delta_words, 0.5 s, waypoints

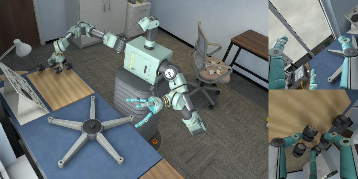R -476 1047 1387, -26 92 29, -63 -39 68, 68, tips 0 -42 146, 36 21 147, -36 21 147. L 103 805 749, -91 8 -40, -40 4 92, 142, tips 0 82 147, 71 -41 147, -71 -41 147. Base. Camera 1172, 8 66 75, 99 -12 0

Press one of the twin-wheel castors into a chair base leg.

R right 2 down 19 near 1 tipaway 0 open 1t500500500i500499500m500500500 L right 0 tipaway 0m500500500 B500500500
